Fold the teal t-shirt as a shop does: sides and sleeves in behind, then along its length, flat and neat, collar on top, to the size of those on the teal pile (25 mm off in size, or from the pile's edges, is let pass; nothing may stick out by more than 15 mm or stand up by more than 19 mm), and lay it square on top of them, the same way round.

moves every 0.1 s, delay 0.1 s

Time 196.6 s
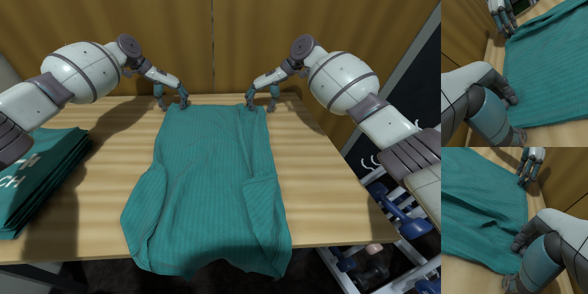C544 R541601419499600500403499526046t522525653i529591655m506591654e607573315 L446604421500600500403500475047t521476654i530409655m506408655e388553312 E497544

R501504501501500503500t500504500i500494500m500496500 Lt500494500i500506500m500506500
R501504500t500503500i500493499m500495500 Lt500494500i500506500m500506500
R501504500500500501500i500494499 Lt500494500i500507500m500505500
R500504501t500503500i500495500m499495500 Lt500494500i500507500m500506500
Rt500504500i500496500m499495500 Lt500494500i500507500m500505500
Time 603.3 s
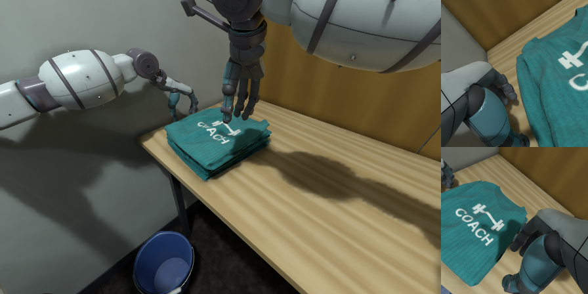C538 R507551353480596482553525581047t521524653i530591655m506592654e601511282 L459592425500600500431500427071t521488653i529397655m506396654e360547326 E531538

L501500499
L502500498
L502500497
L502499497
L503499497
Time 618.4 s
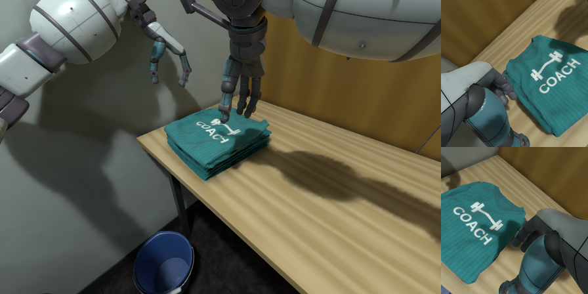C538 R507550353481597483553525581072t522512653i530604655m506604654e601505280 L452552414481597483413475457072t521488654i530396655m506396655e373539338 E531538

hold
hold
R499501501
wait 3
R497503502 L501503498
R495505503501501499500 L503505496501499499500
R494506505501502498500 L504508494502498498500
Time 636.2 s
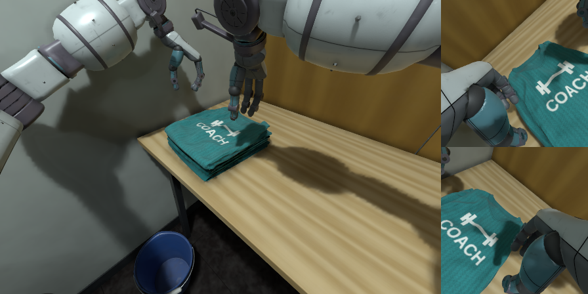C538 R512555364484598486556520580049t521523653i529592654m505593654e599509283 L464557417484598486413480454050t521477654i530407655m505407655e377541341 E531538

R493494482498499502500 L481494496498501502500
R494496483498499502500 L483496496498501502500
R495497486498499502500 L485497497498501502500
R496499490 L489498498
R498500495
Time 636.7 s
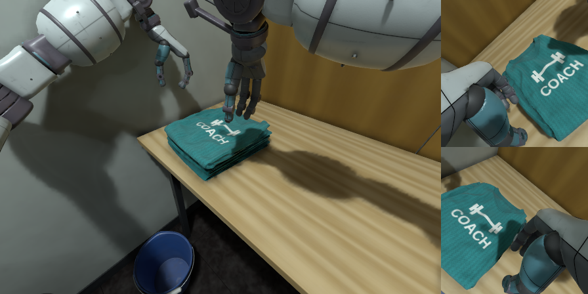C538 R508551355481597483553525581049t521523653i529592654m505593654e601509281 L454554415481597483413475457050t521477654i530407655m505407655e374540338 E531538

hold
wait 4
R499500500
hold
hold
hold
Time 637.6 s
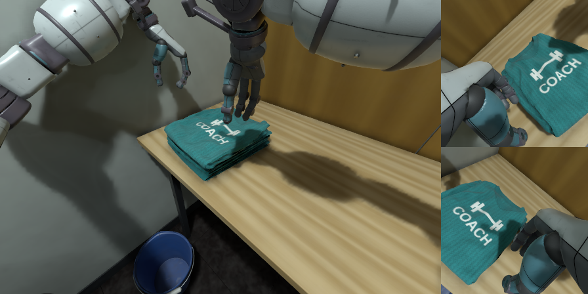C538 R507551353480596482553526581049t521523653i529592654m505593654e601509281 L453553414480596482413474457050t521477654i530407655m505407655e373539338 E531538

R501503502500501499500t500496500i500504500m500503500 L500503503501499500500t500502500i500498500m500498500
R503506503501502499500t500494500i500507500m500506500 L501506505502498499500t500506500i500494500m500494500
R504509503502503498500 L502509506502497498500
R505510503502504497500 L502510506502496498500e494501495
R505512504502505497500 L502512507503495497500e493500495
R505513504502505496500 L502514508504495497500
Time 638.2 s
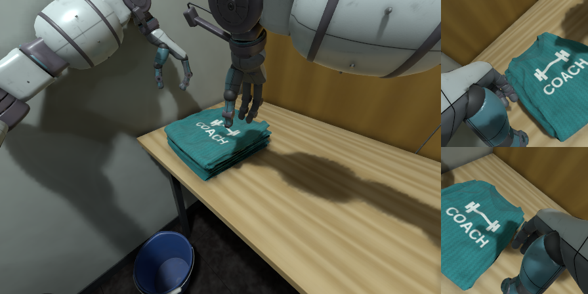C538 R510556355483597486558522579061t521518653i530599654m505599654e601510281 L454558417483597485415478452061t521483654i530401655m505401655e371541336 E531538

R506515504502505496500 L502516508504494497500
R506514504503506495500e497496501 L503515508504494497500
R507517503503507495500 L503517507504493497500
R505517503503507495500 L503517506505493496500
R505519503503507495500 L503518505505493496500
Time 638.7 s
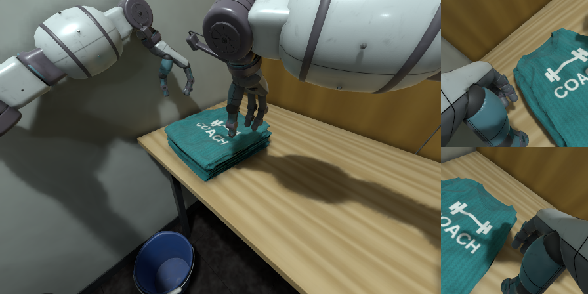C538 R514564357490599492568513572061t521517653i530599654m505599654e599511283 L456566421490599490420486441061t521483654i530401655m505401655e367543333 E531538

R505518503503507495500 L503518505505493496500
R505519502503507495500 L502519504504494496500
R504519502503506496500 L501519504504494496500
R503520502502505497500e495503504 L502519503503495497500
R503519502501504497500e496504504 L502519502502496498500
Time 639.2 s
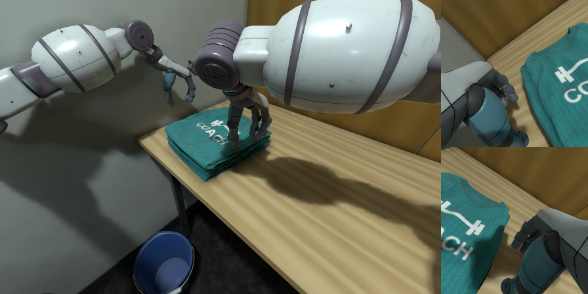C538 R516575358497600498577504563061t521517653i530599654m505599654e596513285 L457577424498600497428497431061t521483654i530401655m505401655e362545328 E531538

R503518501501503498500e498507505 L502519501502497498500e495501495
R502518500501502499500 L501517501502497499500e495499495
R501516500501501499500 L501517501e497500497
R500515500 L501516500
R500514500 L500513500
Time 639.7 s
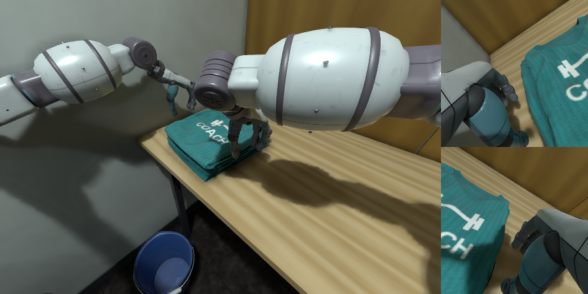C538 R518584359500600500580500560061t521517653i530599654m505599654e595517287 L458586425499600500431500428061t521483654i530401655m505401655e360546327 E531538

R500513500 L500512500
R500509500 L500511500
R500507500 L499508500
L499504500
L500501500
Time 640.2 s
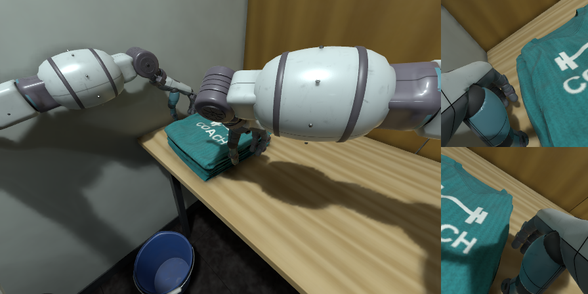C538 R518590359500600500580500560061t521517653i530599654m505599654e595520288 L458592425499600500431500428061t521483654i530401655m505401655e360547326 E531538

hold
hold
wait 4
L501500499
R499500501 L502500498
R498500502 L502500497
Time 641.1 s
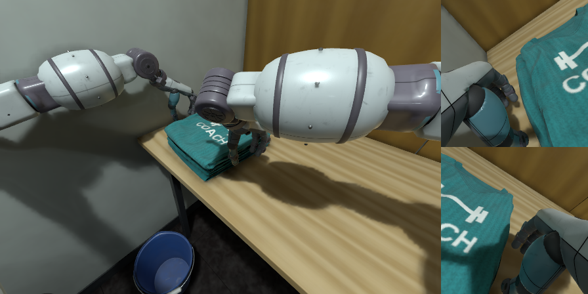C538 R517589359500600500580500560061t521517653i530599654m505599654e595520288 L459592424499600500431500428061t521483654i530401655m505401655e360547326 E531538

R498500503 L503500497500500499500
R498500503 L503500496
R497500503 L504500495
R497500503 L504500495
R497500503 L505500495
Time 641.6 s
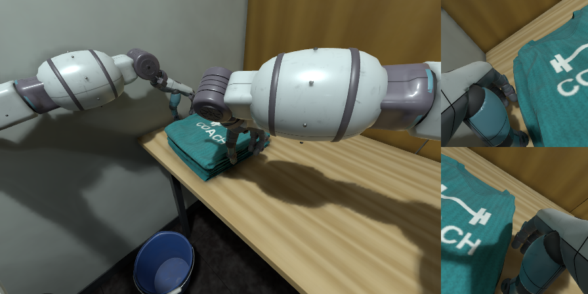C538 R516589361500600500580500560061t521517653i530599654m505599654e594521289 L461592422500600500431500428061t521483654i530401655m505401655e359547326 E531538

R497500504500501500500e494498503 L505500495
R496500504e494497503 L505500495
R496500504 L504500495
R497500503 L504500494
R498500503 L505499495
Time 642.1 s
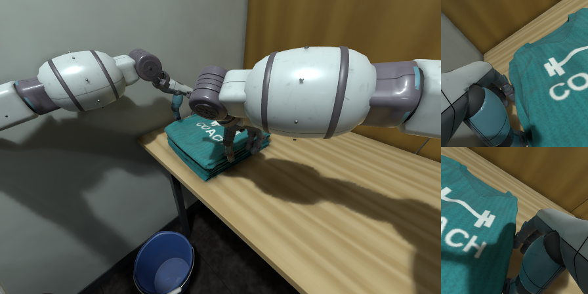C538 R514589363500600500581500559061t521517653i530599654m505599654e591520290 L463592419500600500431500428061t521483654i530401655m505401655e359547325 E531538

R498500503 L504499495
R497500503 L504500496
R497500503 L503500496
R498500502 L503500497
R499500502 L502500498i499499500
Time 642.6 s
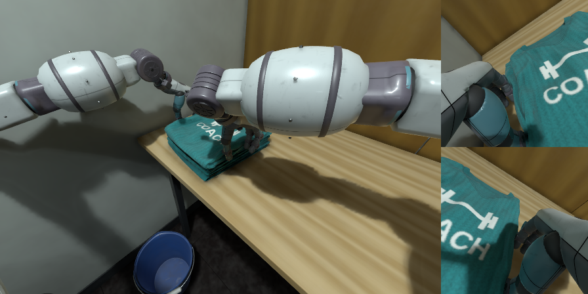C538 R513589364500600500581500559061t521517653i529599654m505599654e590520291 L465591417500600500431500428061t521483654i530401655m505401655e359547326 E531538

Ri500500501
L501501499
hold
Ri501500500 L500500500
Li501500500
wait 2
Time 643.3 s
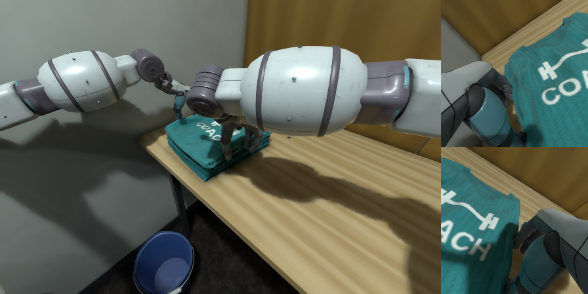C538 R513589365500600500581500559061t521517653i530599655m505599654e589520291 L465591417500600500431500428062t521483654i530401655m505401655e359547326 E531538

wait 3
R501500498 L498500502
R503500496i500501500 L496500504499499500500
R505500495 L494500506
R505500494 L494500507
R505499493 L494499507
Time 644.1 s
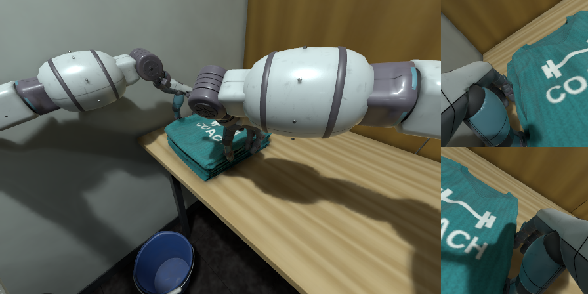C538 R515589362500600500581500559062t521517653i530600655m505599654e591520290 L463591419500600499432500427062t521483654i530401655m505401655e359547326 E531538

R506497493 L493498507
R507494494 L493494508
R505491494e506492495 L493490508
R503488495500499500500e503489496 L495488505500501500500
R501486497500498500500 L496487502500502501500
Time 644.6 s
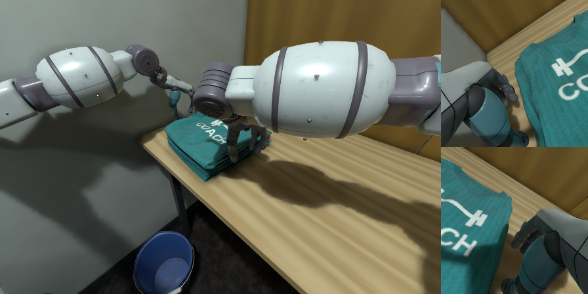C538 R517585359500600500580500560062t521517653i530600655m505599654e595517287 L460587423500600499431500428062t521483654i530401655m505401655e360546326 E531538

R500485498499497501500 L497485501500503501500e502496502
R499484499499497501500 L499483500499503501500e503495503
R499483499499497501500 L499483499499503501500e503496503
R498483499499496501500 L498483498499503501500e503498503
R498481499499496501500 L498482498499504501500e504497504
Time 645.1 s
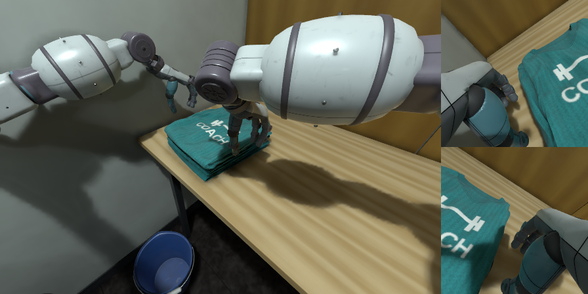C538 R517577358498600499576502565062t521517653i530600655m505599654e597513285 L458579423499600498427498431062t521483654i530401655m505401655e361545327 E531538

R499482499498496502500 L498482498498505502500e506497506
R499483499498496503500 L498482499497505502500e508496508
R498484498498495504500 L498484498496505503500
R496483498497494504500 L498483497496505503500
R496484497497495504500 L497483497497505503500
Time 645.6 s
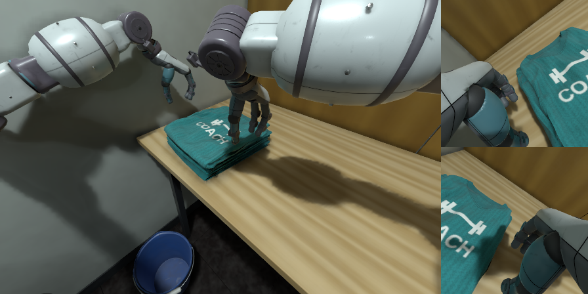C538 R515566357493600494570509571062t521517653i530600655m505599654e599510282 L457568421494600493421491439062t521483654i530401655m505401655e364542331 E531538

R495485497498495504500 L497484496497505503500
R495485497498495504500 L496486496496505503500
R495485498497495504500e502495497 L497486496496505503500
R495486498497496504500 L497486495497505503500
R501505501501501499500 L499501500500500500500
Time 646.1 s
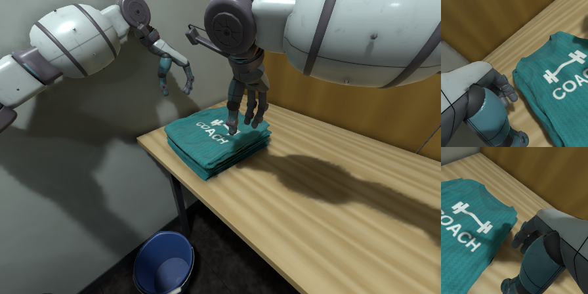C538 R512558355487598489562517576062t521517653i530600655m505599654e601508281 L456563420490599489418486444062t521483654i530401655m505401655e367541333 E531538

R503511502
hold
hold
hold
R500500499500501500500t500497501i500502500m500503500 L503500497t500502500i500497500m500497500
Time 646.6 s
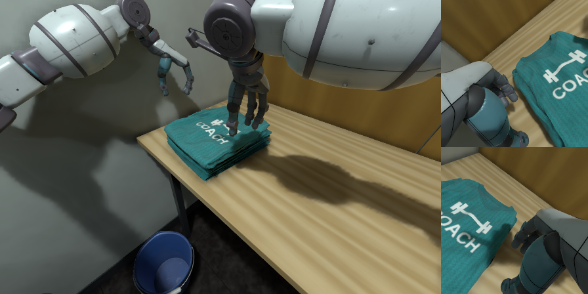C538 R513561356489599491564514575062t521517653i530600655m505599654e601509281 L455563419490599490418486444062t521483654i530401655m505401655e367541333 E531538

R499499498t500493501i500506500m500506500 L505499494t500506500i500494500m500494500
R499498498t501491500i500509500m500509500 L506498491500499501500t500509500i500491500m500491500
R499497498499500500500t501490500i500510500m500510500 L507497489t500511500i500490500m500490500
R499496497t500489500i500510500m500511500 L508497488501498500500t500511500i500489500m500489500
R498496496499501500500t500489500i500510500m500511500 L508496487501498500500t500511500i500489500m500489500
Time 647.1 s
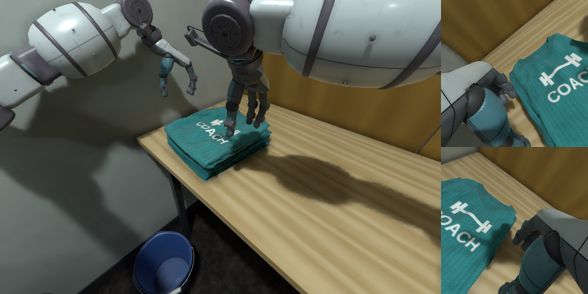C538 R512560354488599490565515575088t521504653i530612655m505612654e600508281 L459562415490599490419486443088t521496654i530388655m505388655e366541332 E531538

R497495495t500489500i499510500m501511500e498493499 L506495486500499501500t500511500i500490500m500489500
R497494495499500501500t500490499i499510499m501510500e500488496 L504494486500499501500t500511499i500491500m500489500
R497492494499499501500t500490499i500510499m500510500e499484495 L502493486499499501500t500510498i500492499m501489499
R497491493499498501500t500493499i500506499m500507500e500484494 L501492486498499502500i500494499
R496491493499498502500i500503499 L501491486498499502500m500496500
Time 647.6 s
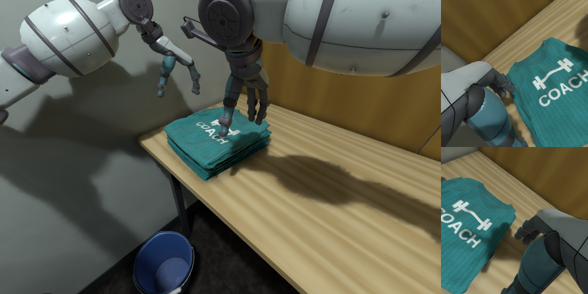C538 R511556351487599489564517575119t521487652i530629654m506629655e600502279 L461558407488599489421484441119t521512652i530372654m506371654e365540331 E531538

R495490494498498502500i500501500 L501490486498499502500
R495489493498498502500 L500489486498499502500
R494488493499498502500 L499488485498500502500
R494487492499498502500 L498487485498500502500
R493487492499498502500 L498486486498499502500
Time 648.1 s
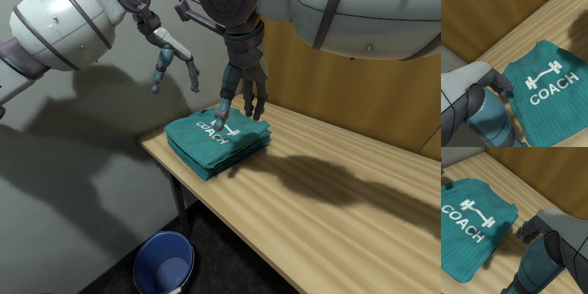C538 R508550347484598486561521577119t521486652i530630653m506630655e600500278 L461552399484598486422479441119t521513652i530371654m506369655e365539331 E531538

R493488493499499502500 L497487487499499502500
R494488493499499502500 L497488488499500502500
R495488493 L496488490498500502500
R495489494499499501500e497491498 L497489491
R495491496499498501500 L497491492499499501500
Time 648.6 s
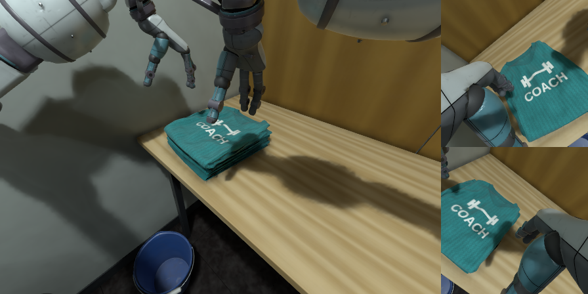C538 R505544344482597484559523577119t521486652i530630653m506630655e600498278 L459546393482597484423476440119t521513652i530371654m506369655e365537331 E531538

R496493496499499501500 L497493493
L499496496499500501500
hold
L500500501
R500500500
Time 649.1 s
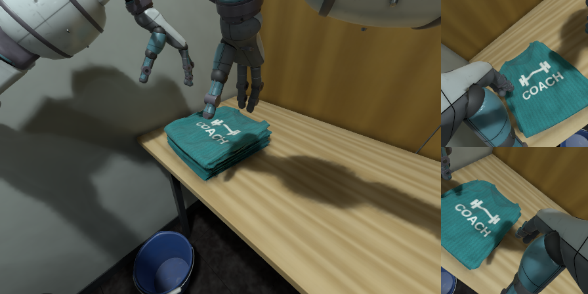C538 R503541342481597483558525578119t521486652i530630653m506630655e599496277 L458543391480597483424474440119t521513652i530371654m506369655e365536331 E531538

hold
hold
hold
R500500500
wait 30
L501502501t500493502i499502501m500503500
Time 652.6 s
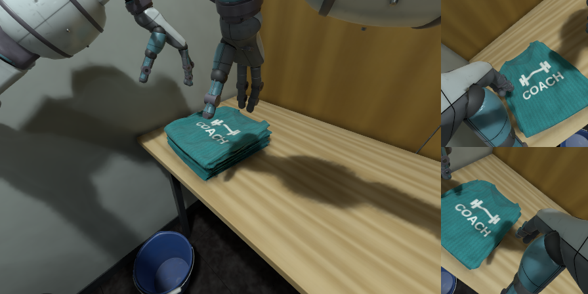C538 R503541342481597483558525578119t521486652i530630653m506630655e600496277 L458543391481597483424474440119t521513652i530371654m506369655e365536331 E531538

L501505503501501499500t500489502i499506501m500506500
L502508504501501498500t500487501i500508501m500509500
L501509504501501498500t500489500i500509500m500510500
L502509505502501498500t500491500i500509500m500511500
L502510505502501498500t500491500i500510500m500511500e494499495
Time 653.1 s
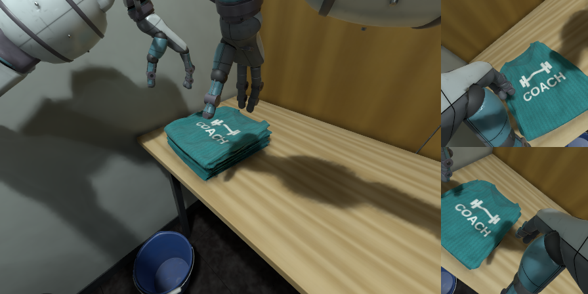C538 R503541342481597483558525578119t521486652i530630653m506630655e600496277 L459547393483597485423477441093t521496654i530384655m506383655e363538330 E531538

L502512506502501498500t500490500i500510500m500511500
L502513506502502497500t500489500i500510500m500510500
L502515506502502497500t500491500i500510500m500510500
L502515507502501497500t500492500i500510500m500510500
L502515507502502497500t500492500i500511500m500511500
